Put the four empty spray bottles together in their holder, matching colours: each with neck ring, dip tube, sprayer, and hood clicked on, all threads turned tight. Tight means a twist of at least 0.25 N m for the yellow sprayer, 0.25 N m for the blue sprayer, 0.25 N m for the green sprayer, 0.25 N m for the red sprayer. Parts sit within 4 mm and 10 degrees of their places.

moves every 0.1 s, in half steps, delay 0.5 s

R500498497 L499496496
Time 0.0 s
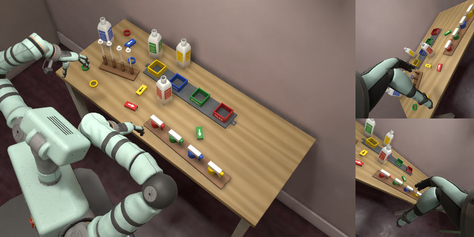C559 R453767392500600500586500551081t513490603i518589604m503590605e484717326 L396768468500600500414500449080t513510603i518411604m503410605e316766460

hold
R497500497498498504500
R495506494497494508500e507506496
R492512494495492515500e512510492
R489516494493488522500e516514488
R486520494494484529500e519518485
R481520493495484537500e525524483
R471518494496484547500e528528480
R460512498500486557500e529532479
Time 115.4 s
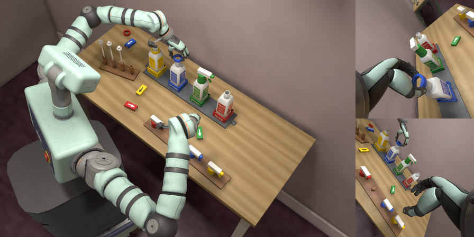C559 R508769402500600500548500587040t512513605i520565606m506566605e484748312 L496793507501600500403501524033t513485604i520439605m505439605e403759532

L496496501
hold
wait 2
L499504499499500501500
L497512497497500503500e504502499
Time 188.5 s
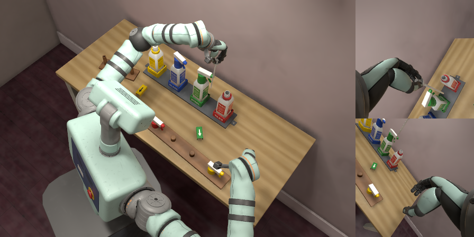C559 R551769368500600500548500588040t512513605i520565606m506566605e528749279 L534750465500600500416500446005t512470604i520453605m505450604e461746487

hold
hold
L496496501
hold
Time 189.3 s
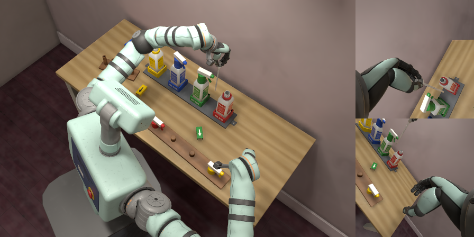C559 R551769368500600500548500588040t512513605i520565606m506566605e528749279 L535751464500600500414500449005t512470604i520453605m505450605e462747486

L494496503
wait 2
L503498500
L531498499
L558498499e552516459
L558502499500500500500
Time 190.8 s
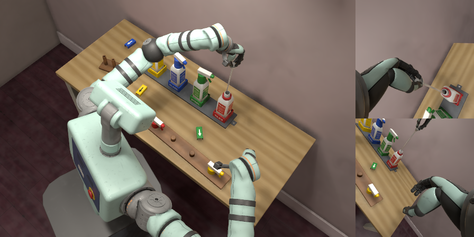C559 R551769368500600500548500588040t512513605i520565606m506566605e528749279 L548753465500600500414500449005t512469604i520453605m505450605e471750478

hold
hold
hold
L500500497
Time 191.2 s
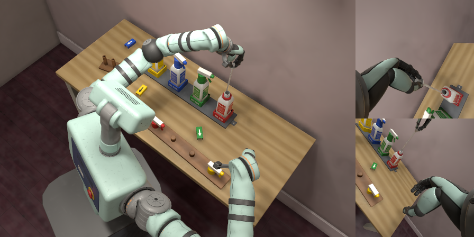C559 R551769368500600500548500588040t512513605i520565606m506566605e528749279 L549753465500600500414500449005t512470604i520453605m505450604e471751478

L503502495
L502506496
L497510500
L496518501
L496528501
L494550503
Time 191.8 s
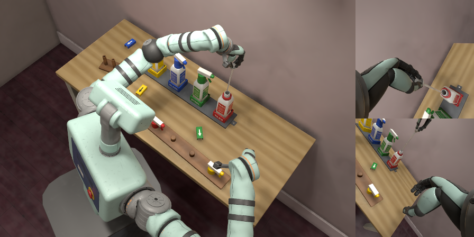C559 R551769368500600500548500588040t512513605i520565606m506566605e528749279 L549754464500600500414500449005t512470604i520453605m505450604e472751478

L494574503
L494590503
L494596503e491572516
L494594503e491572511
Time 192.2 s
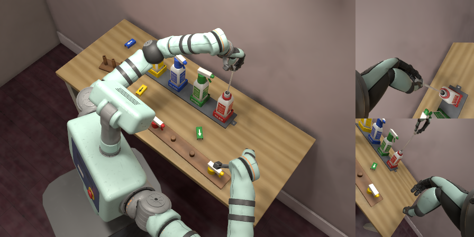C559 R551769368500600500548500588040t512513605i520565606m506566605e528749279 L549758464500600500414500449005t512470604i520453605m505450604e472753479

L494586503
L493564501
L494542500
L497524500
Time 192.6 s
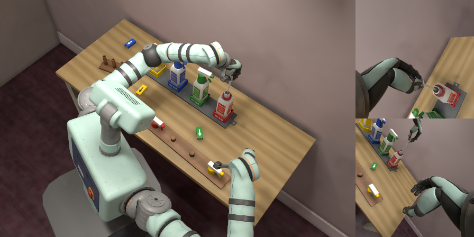C559 R551769368500600500548500588040t512513605i520565606m506566605e528749279 L549775464500600500414500449005t512470604i520453605m505450604e470763483

L497512500
hold
hold
hold
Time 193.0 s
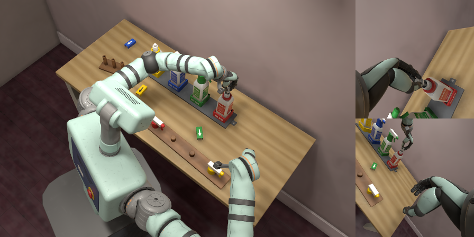C559 R551769368500600500548500588040t512513605i520565606m506566605e528749279 L548792465500600500414500449005t512470604i520453605m505450604e467776486

L496498501t500497499i500501500m500502499
Lt501500500i500501500m500501500
Lt500501500i500499500m500499500
Lt500501500i500498500m500498500
L497494500t500502500i500497500m500497500
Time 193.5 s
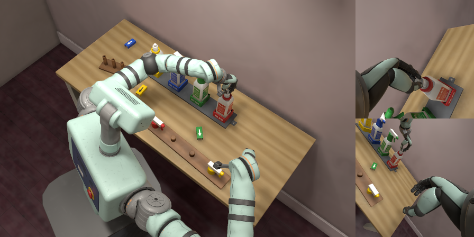C559 R551769368500600500548500588040t512513605i520565606m506566605e528749279 L548795465500600500414500449005t512470604i520453605m505450604e466778486

L497488500t500503500i500497500m500497500
L497472500500502500500t500509500i500490500m500491500
L492460497500504500500t500514500i500484500m500486500
L476456482500508500500t500515500i500483500m500486500
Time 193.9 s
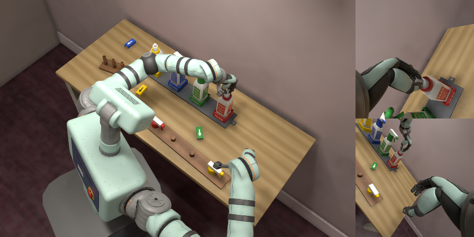C559 R551769368500600500548500588040t512513605i520565606m506566605e528749279 L548796465500600500414500449007t512471604i520453605m505450605e466778486

L458462465500512500500i500489500
L445492453500516500500
L438526448500518500500
L444560456499520501500e475552514
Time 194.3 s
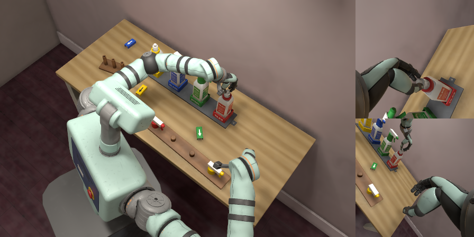C559 R551769368500600500548500588040t512513605i520565606m506566605e528749279 L548793465500600500414500449016t512475604i520448605m505445605e467777486

L454582463499520501500e475572509
L462590467499520501500e473578503
L465592470499520501500e470578500
L465592473499520501500e465578497
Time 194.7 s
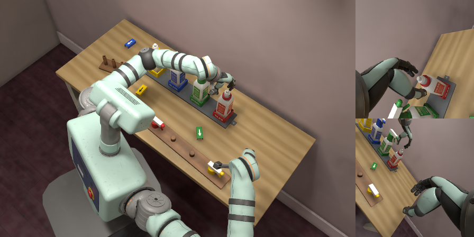C559 R551769368500600500548500588040t512513605i520565606m506566605e528749279 L541787458501600500410501457045t512489604i520432605m505431605e464773488

L465592473500518500500
L468588473500518500500
L472584477500518500500
L480570483500514500500
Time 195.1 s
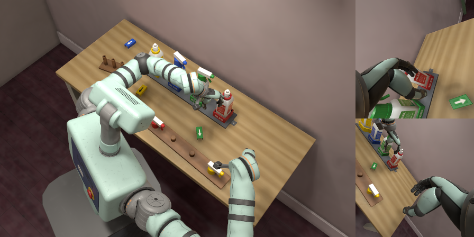C559 R551769368500600500548500588040t512513605i520565606m506566605e528749279 L531804449500600500404501471046t512490604i520431605m505431605e458787491

L485554489500510500500
L490528495500506500500
L496508498
hold
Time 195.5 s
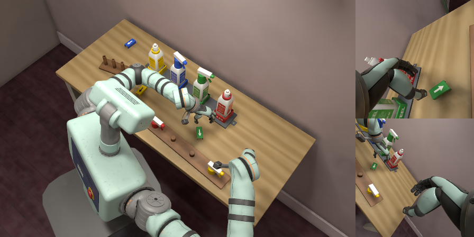C559 R551769368500600500548500588040t512513605i520565606m506566605e528749279 L524825443500600500401500485046t512490604i520431605m505431605e450803490

hold
hold
hold
hold
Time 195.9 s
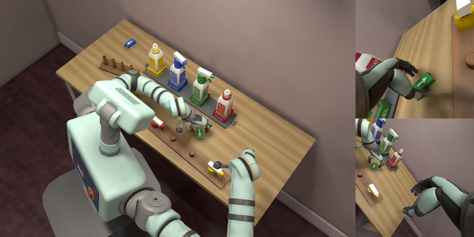C559 R551769368500600500548500588040t512513605i520565606m506566605e528749279 L521837440500600500400500493046t512490604i520431605m505431605e444810488

L499510501t501493500i500506500m501505500
L499522501t501488500i500511500m501510500
L497518500499500501500t500488500i500512500m500511501
L497510500t500493500i500505500
Li500502500m500501500
Lt501493498i499503499m500501498
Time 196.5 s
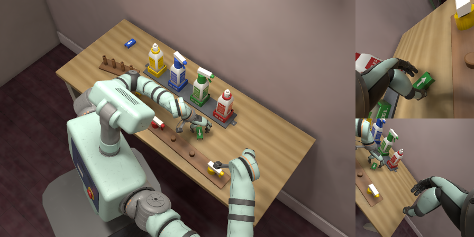C559 R551769368500600500548500588040t512513605i520565606m506566605e528749279 L521837440500600500400500493046t512490604i520432605m505431605e444811488

Lt501490497i499505498m500503498
L497496500
L499480501500498500500t501490498i500507499m500505499
L498460504500492500500t501491498
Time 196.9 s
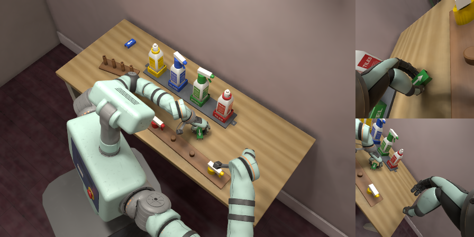C559 R551769368500600500548500588040t512513605i520565606m506566605e528749279 L521841440500600500400500493025t513480604i520442605m505442606e443813488

L499444514500484500500
L499432525501478499500t501490498
L499422535500474500500
L502416544500470500500
L500412548500468500500
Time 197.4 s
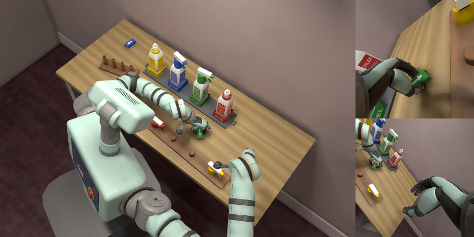C559 R551769368500600500548500588040t512513605i520565606m506566605e528749279 L521840440499600500400499493023t513477604i520442605m505442604e443812488

L500408548500466500500
L501408550500466500500
L501408550500466500500
L500408551500466500500e507420510
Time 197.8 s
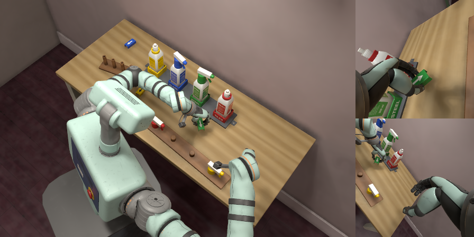C559 R551769368500600500548500588040t512513605i520565606m506566605e528749279 L521826446500600500403500477022t513478604i520443605m506442605e447804491

L500410551501468501500e505422506
L501416558501468501500e500426503
L502422565501466499500e491434502
L500438572501468499500e493456501
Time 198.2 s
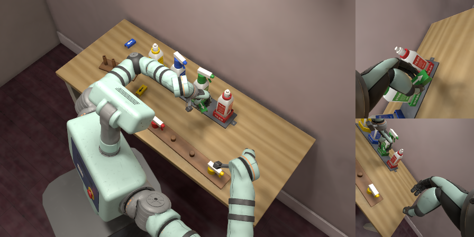C559 R551769368500600500548500588040t512513605i520565606m506566605e528749279 L522807456500600499411500454022t513478604i520443605m506442605e450787496

L500460572500470500500
L501490561500476500500
L500512543503482500500
L499514520503490500500
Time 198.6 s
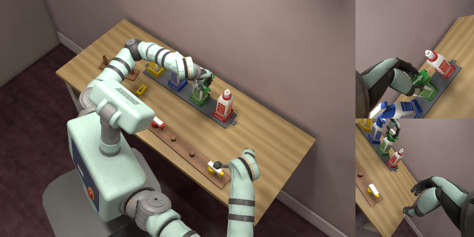C559 R551769368500600500548500588040t512513605i520565606m506566605e528749279 L523788468499600499426499433022t513478604i520443605m506442605e451769498

L498504504501496499500
hold
hold
hold
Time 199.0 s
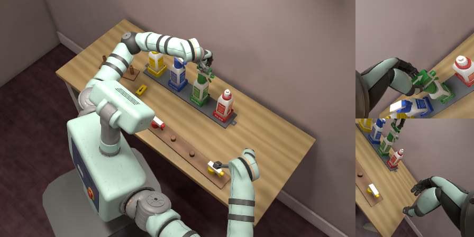C559 R551769368500600500548500588040t512513605i520565606m506566605e528749279 L524779483500600499443499418022t513478604i520443605m506442605e448761498

hold
hold
L494506500499498496500
L493512498499498493500
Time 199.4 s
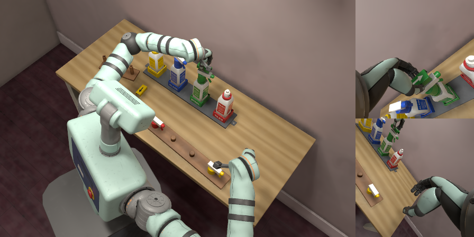C559 R551769368500600500548500588040t512513605i520565606m506566605e528749279 L524782486500600500447500415022t513478604i520443605m506442605e448762498

L494514500499498496500
L497514500
L497514500
L497512500
L497510500
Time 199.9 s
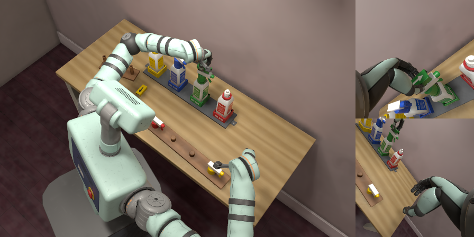C559 R551769368500600500548500588040t512513605i520565606m506566605e528749279 L524783486502600500448501415022t513478604i520443605m506442605e448763499

L497506500
L497502500
hold
hold
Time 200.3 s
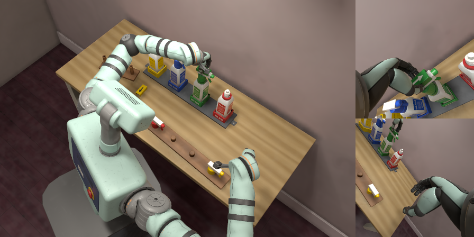C559 R551769368500600500548500588040t512513605i520565606m506566605e528749279 L523786486503600499448501414022t513478604i520443605m506442605e447766499

hold
L497502500t503480493i498511496m499508498
L497504500t505467485i497518493m499514495
L497510500t505463481i497521492m499517493
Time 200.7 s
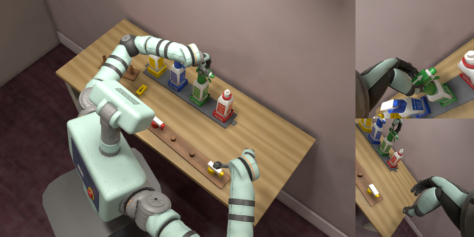C559 R551769368500600500548500588040t512513605i520565606m506566605e528749279 L523788486503600499448501414022t513478604i520443605m506442605e446767500

L499518501t505462481i497522492m499518493
L499524501
L497528503t505463480i498521492m500519491
L497530503
L498526504
L500516503
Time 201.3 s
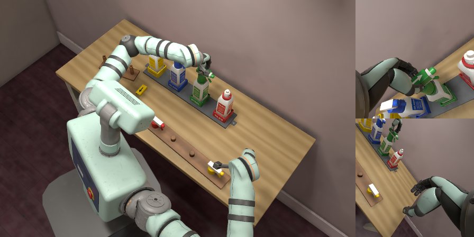C559 R551769368500600500548500588040t512513605i520565606m506566605e528749279 L523788486503600499448501414020t513476604i520443605m505443604e446767500

L500506500
L500502500
L499500501
L496500501
